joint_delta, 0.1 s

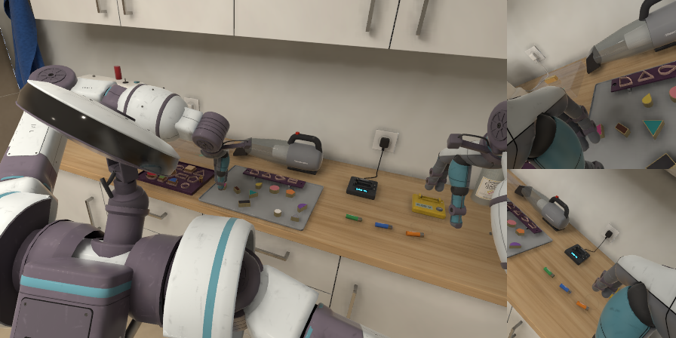R joints -29 68 113 117 99 -98 6, 384 -633 234, 0 0 -100, 100 0 0, 119, tips 21 -14 152, 30 130 154, 6 130 155. L joints 151 24 -99 123 75 -93 112, 618 -59 76, 1 0 -100, -97 -24 -1, 26, tips 22 -35 153, 33 -81 155, 9 -81 155. Torso joints 278. Base. Camera -274 -297 623, 87 13 -48, 16 -99 3

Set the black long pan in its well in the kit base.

R500500500500501500500500 L503459503482515487534501t500501500i500499500m500499500 B500500500
